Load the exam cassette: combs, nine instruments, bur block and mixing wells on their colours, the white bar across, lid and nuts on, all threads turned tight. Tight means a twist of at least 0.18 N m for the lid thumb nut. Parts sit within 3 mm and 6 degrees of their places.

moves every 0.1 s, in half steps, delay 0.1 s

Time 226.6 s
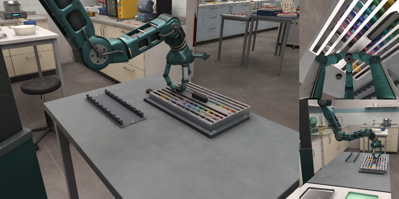C524 R526588469501600500434501425025t500479652i517510652m481511652e461541418

hold
Rm500500499
hold
R498500499499478502500
R498500499499440502500
R501500498500410500500i501501500
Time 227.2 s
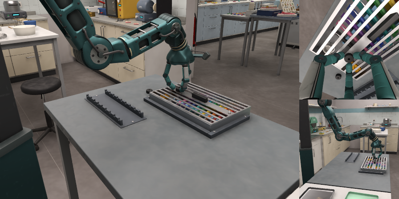C524 R526587469500600500443500418028t500477652i518511652m481511651e463540418

R503502499500400500500t500499500i502501500m499501501
R502500501500398500500
R502500501502398501500
R500500500502398501500
R502500501500398500500i501501500
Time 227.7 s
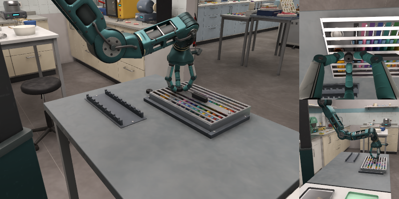C524 R526588469500600500528500404030t500476652i520512652m480512652e475534421

R502498501500398500500t500504500i497498500m504498500
R502498501500398500500
R499500502500420500500t500502500m504498500
R499500502500460500500i501500500m501500500
R500500500500510500500t500504499i497498499m504497498
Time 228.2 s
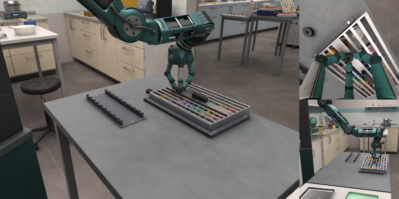C524 R526588469500600500589500454024t500479652i518510652m483510653e485523428

R501500498500560500500t500506498i494496497m507496496
R499500497500592500500t500504498i495497498m506497497
R500498500500602500500t500506498i495497498m506496497
R500498500500602500500t500507497i494497497m507496497
R500498500500602500500t500508497i493496497m509495496
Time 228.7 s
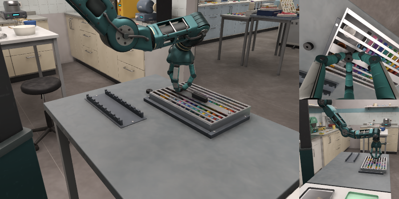C524 R526588469500600500545500411022t500480652i516509651m484509652e475533421

R500498500500602500500i493496497
R500498500500602500500t500509496i492495496m511493495
R500498500501600498500t500510496i490494495m512493494
R500498500501602498500t500511495m513492493
R502498501501580498500
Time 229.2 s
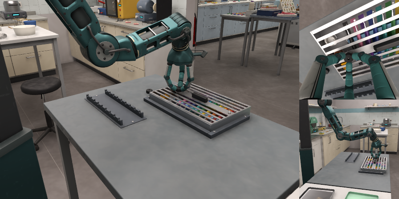C524 R526588469500600500457500410021t500480652i515509651m484509652e463541418

R502498501501540498500t500510496i491495496m511493494
R502498501500512500500t500508496i493496496m510493495
R502498501t500510496i491495495m511493494
Rt500507497i494496497m508494496
Rt500509496i493495496m510493495
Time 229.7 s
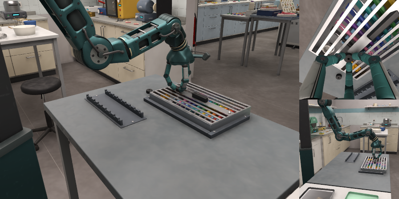C524 R526588469500600500434500425021t500480652i515509651m484509652e461541418

Rt500510496i491495496m511492494
Rt500505498i495497498m506496497
Rt500499500i499500500m499500500
Ri501500500
Rt500499500i501501500m499501500
Rt500498500i502501500m498501500
Ri502501500
hold
Ri502501500m498501500
R498502499500478500500i502501500m498501500
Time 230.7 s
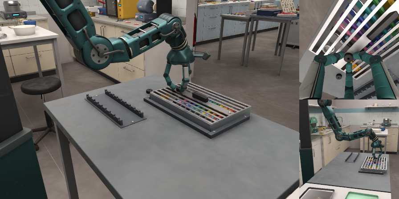C524 R526588469500600500434500425028t500477652i518510652m481511652e462541419

R498502499500440500500t500499500i502501501
R501500498500410500500i502501501
R503500499500400500500
R502500501500398500500
R502500501500398500500
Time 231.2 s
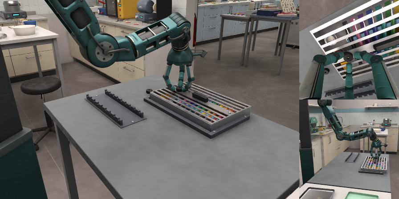C524 R526588469500600500492500400031t500475653i520512653m479512652e469537419

R502498501500398500500
R502498501500398500500
R500498500500398500500
R500500500500398500500
R501500503499420502500t500506500i495497500m504497500
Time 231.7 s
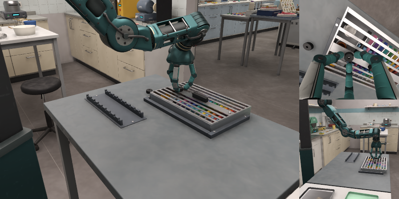C524 R526588469501600500574499433031t500475653i521512653m479512652e483526426

R501502503499460502500t500510500
Rt500505500m504497500
R500502500500500500500t500500499i500500499m505497500
R501502498t500499499
R501502498500500500500t500508497i491495496m506497497
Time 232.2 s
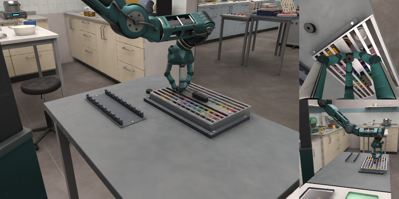C524 R526588470500600500589500455024t500480653i519511653m484509653e486522429

R500502500500520500500t500516494i482489491m513492492
R500502500500556500500t500520491i476486487m519489487
R501500498500584500500t500520490i477486486m520488486
R501500498500594500500t500522489i475485484m523487485
R500500500501594498500t500524487i473484482m525486483
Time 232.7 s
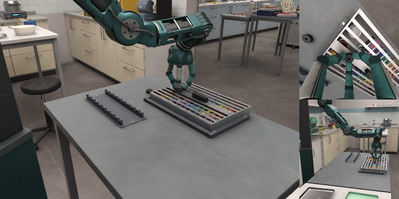C524 R527588470500600500563500423020t500481652i517510652m486508652e479530423

R500500500501594498500t500525487i472483481m526485482
R500500500500588500500t500525486i472483481
R503498499500574500500t500525487i472483481
R503498499501550498500
R503498499501526498500
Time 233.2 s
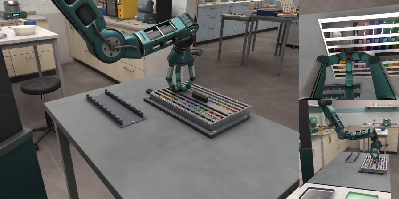C524 R526588470499600500495500400019t500481652i516509652m486508652e468538419

Ri473483482
Ri473483481
Ri473483481
R503500499500516500500i473483481m525484481
R503500499500546500500i473483481m525484481
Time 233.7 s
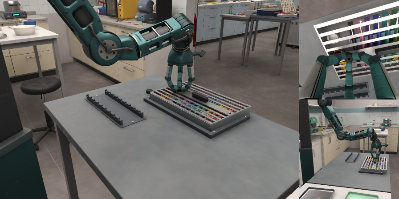C524 R526588470500600501488501401019t500482652i516509652m486508652e467538418

R503498499498554499500i473483481m525484481
R503498499498532499500i474483482m525484482
Rt500525486i474483482m525484482
R503498499500504500500i474483482m525484481
Ri474483482m525484481
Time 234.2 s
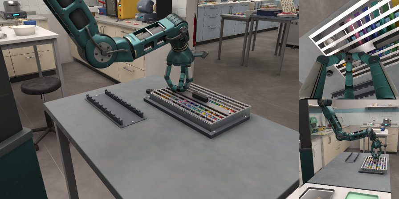C524 R526588470500600500462500407019t500481653i516509652m486508652e464540418

Ri474483482m525484481
R503498499500522500500i475483482m525483481
R503500499500560500500i475482482m525483481
R503498499500568500500i475482482m525483481
R503498499500542500500i475482482m525483481
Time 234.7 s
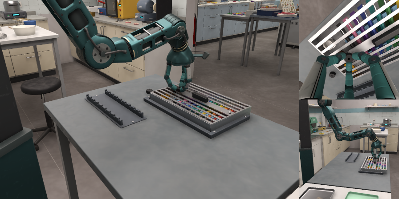C524 R526588470500600501441501420019t500481653i516509652m486508652e462541418

Ri475482482m525483481
Ri474482481m525483481
R504498495498502499500i473481481m525483481
Ri473481481m525483481
Ri473481481m525483481
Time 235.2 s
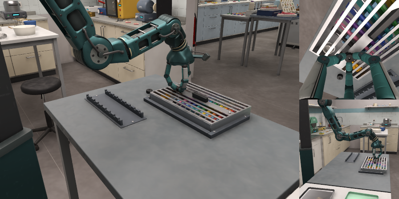C524 R526588470500600501433501426019t500482652i517510652m486508651e461541419

Rt500513494i486490492m513491492
Rt500499500i499500500m501500500
Ri501500500m499500500
R502500494t500498500i501501500m499501500
Rt500499499m500500499
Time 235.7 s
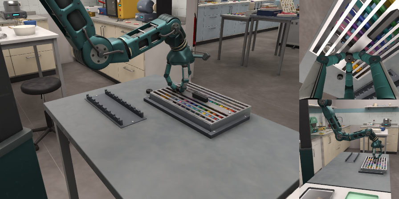C524 R527588470501600501432501427024t500480653i518510653m483510653e461541419

Rt500498499i502501500m499500499
Rt500496500i503502500m497502500
Rt500495500m496502500
Rt500497500
Rt500499500
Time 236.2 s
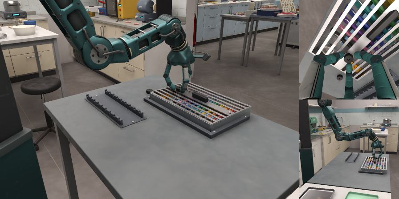C524 R527588469500600500432501427033t500474652i521512653m479512652e461541419

hold
R499496502
R499490502
R500482500
R489474504499496502500
R471464516500488500500
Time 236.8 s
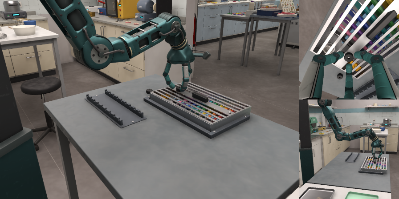C524 R527586470500600500432500426033t500475652i521512653m478513652e462541419

R448468530500478500500i501500500
R428482541500468500500
R416494548499462502500
R411500549499460502500
R420508544500464500500
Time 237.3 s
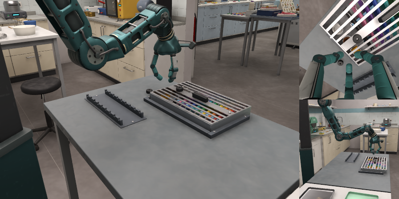C524 R510580479500600500453500412034t500475652i522513653m478513652e455543421

R434518537500470500500
R454532526500478500500
R474542515501486503500
R489546506
R497538501
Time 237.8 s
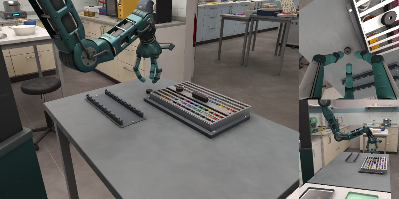C524 R497587486500600500472500404034t500475652i522513653m478513652e451544420

R500524500
hold
hold
hold
R503504503501500498500
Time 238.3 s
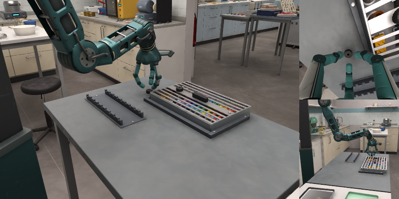C524 R497592486500600500472500404034t500475652i522513653m478513652e450544420

R504508506
R502512505
R501516503
R500518500
R500518500
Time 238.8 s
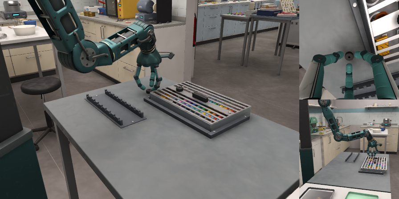C524 R498595487500600500472500404034t500475652i522513653m478513652e451544420

R500516500
R500512500
R500506500
hold
hold
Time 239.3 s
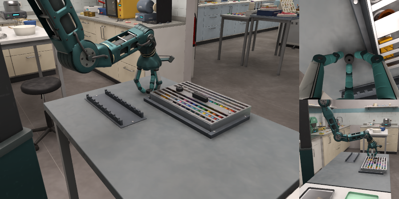C524 R498598487500600500472501404034t500475652i522513653m478513652e450544420

Rt500505500i495497500m504498500
hold
R500502500t500505500m504498500
Rt500504500i496498500m504498500
R500500500t500501499i498499499m502499499
Rt500504498i493496497m506497497
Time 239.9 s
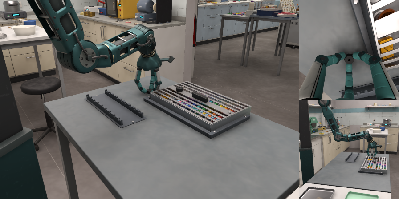C524 R498598487501600500472501404024t500480653i517510653m482510653e450544420

Rt500505498i493496496m506496497
Rt500505498i493496497
hold
hold
R500490500m506496497
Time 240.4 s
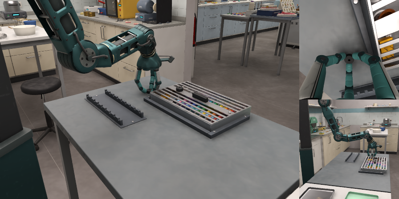C524 R498598487500600500472500404022t500481652i516509652m482510652e450544420

R500476500
R500456500
R500442500
R500434500
R500436500
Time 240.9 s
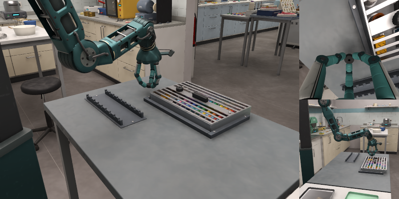C524 R498588487501600501472501404022t500481652i516509652m483510652e451544421

R500450500
R500466500
R500484500
hold
R500500500
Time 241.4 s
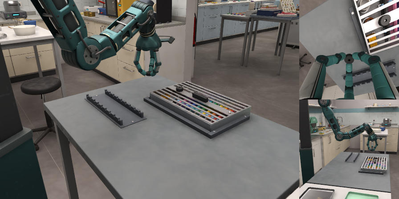C524 R498578487500600500472501404022t500481652i516509652m483510652e453543422

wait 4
R500502500
hold
hold
hold
B500500497
B500500487
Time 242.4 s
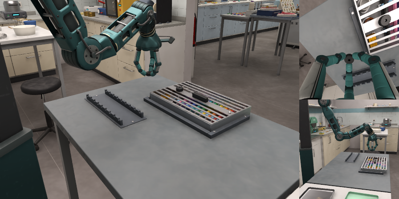C524 R498579487500600500472501404022t500481652i516509652m483510652e453543422

B500500471
R503500499 B500500455
B500500443
B500500434
B500500428
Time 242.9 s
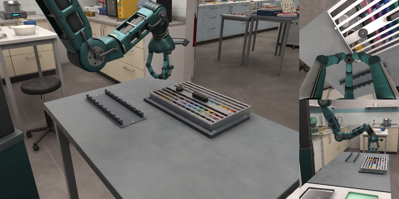C524 R515579474501600500457500410022t500481652i516509652m483510652e459543417

R501498498 B501500424
B501500424
B500500428
B500500435
B500500445
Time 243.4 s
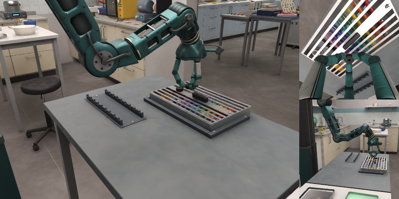C524 R536579447500600500435500424022t500481652i516509652m483510652e468543407

R499500502 B501500458
R498500504498500499500 B500500473
B500500487
R498500504
hold
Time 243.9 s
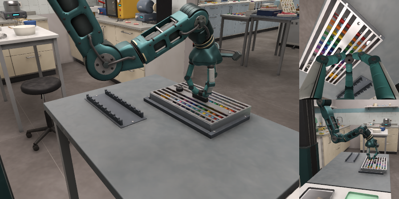C524 R542579436501600500428500430022t500481652i516509652m483510652e470543403

hold
hold
hold
R506500496500494500500
R515500491500486500500
R530498482500476500500
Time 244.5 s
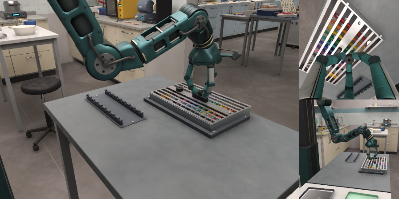C524 R543579436501600499430500428022t500481652i516509652m483510652e472542403

R542498473500464500500
R555500463500450500500
R564500458500444500500
R561498461500446500500
R549498467500454500500
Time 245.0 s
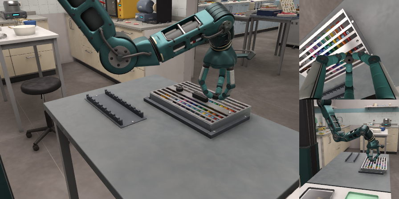C524 R555579428501600499463500407022t500481652i516509652m483510652e487535400

R534498478500468500500
R519498486500480500500
R509500495500490500500
hold
Ri493496497m505496498
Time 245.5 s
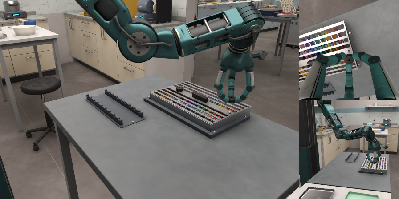C524 R562579424500600500484500401022t500481652i516509652m483510652e494530398

Rm505496498
Rm505496498
R500510500500496500500m506495498
R500520500500488500500t500503499i495497497m505496498
R500528500500478500500t500502499i496498498m504496498
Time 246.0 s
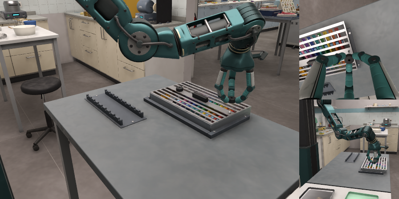C524 R562580424500600500486500401022t500481652i516509652m482510652e494529398

R500530500500468500500m504496498
R500524500500460500500m504496498
R502516501500456500500t500503499m503496498
R500510500500452500500m504496498
R500508500500452500500i495497498m504496498
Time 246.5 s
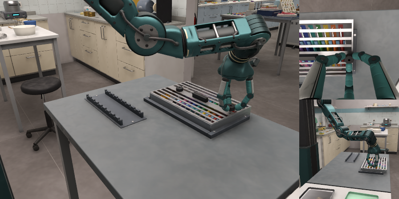C524 R562586424500600500519500402022t500481652i516509652m482510652e500524399

R499506502500452500500m504496498
R499506502500452500500m504496498
R500508500499452502500t500504499m505495498
R503504499500454500500i494496497m505495497
R500502500500470500500m505495497
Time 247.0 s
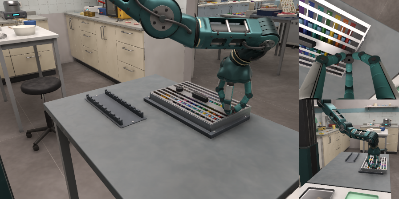C524 R562588424500600500558500419022t500481652i516509652m483510652e510512401

Rt500505498m505495497
Rm505495497
Rm505495497
Rm505495497
Rm505495497
R503500499500518500500t500507497i490494495m509493495
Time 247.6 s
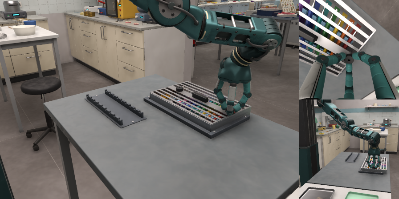C524 R562588424500600500565500424022t500481652i516509652m483510652e511511401

R503500499500552500500t500510496i487492494m512491494
R501500498500580500500i487492493m512491493
R501500498500594500500i488493494m512491494
R499500497500600500500m512491494
R498500499501602498500m512490494
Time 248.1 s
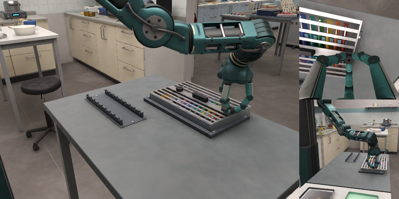C524 R562588424500600500513500401020t500482652i515509652m483510652e497527398

R498500499501602498500m512490493
R498500499500602500500m512490493
R497500501500602500500i488493493m512490493
R497500501498602499500m512490493
R499500502500590500500t500506497i492495496m508494496
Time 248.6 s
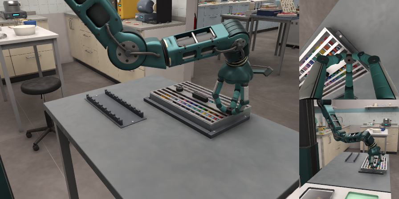C524 R562588423500600500429500429020t500482652i515509652m483510652e484537400

R499500502500554500500t500501499i498499499m502498499
Rt500499500i501500500m499500500
Rt500499500m499501500
R501500503500500500500t500498500i501501500m498501500
Rt500497500i502501500m498501500
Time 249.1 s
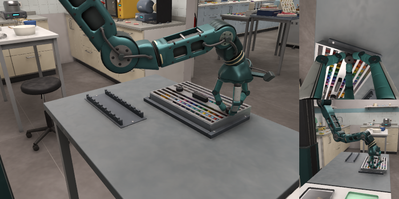C524 R562588423500600500410500456024t500480652i517510652m481511652e482537401

Rt500497500m498501500
Ri502501499
Rm500500499
Ri500500499m501500500
R498500499500488500500i501501500
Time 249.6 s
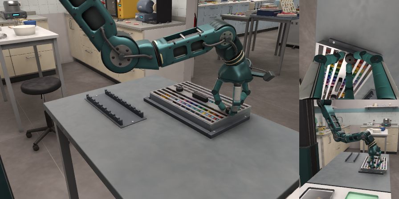C524 R562588424500600500410500456029t500477652i519511652m480512652e482537401

R498500499500452500500t500499500i501501501m499500501
R499500497498418499500
R501500498500400500500
R503500499500396500500
R503500499500398500500
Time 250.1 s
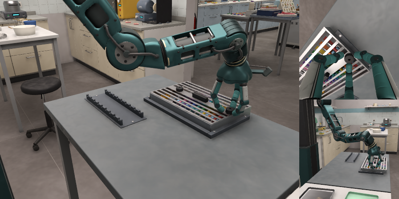C524 R562588424500600500458500409031t500476652i521512653m479512653e489533398

R502500501500398500500
R502500501500398500500
R502498501500400500500t500503500i496498500m504498500
R500498500499408502500t500504500
R500498500499416502500t500504500i495497500m505497500
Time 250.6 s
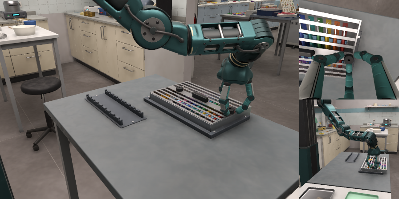C524 R562588424500600500543499410026t500478652i518511653m482511653e505519400

R500498500500442500500t500501500i499499499m501499499
Rt500503498i495497497m505497497
R500500500500520500500t500507497i491495495m510494494
R500498500500562500500
R500498500500588500500
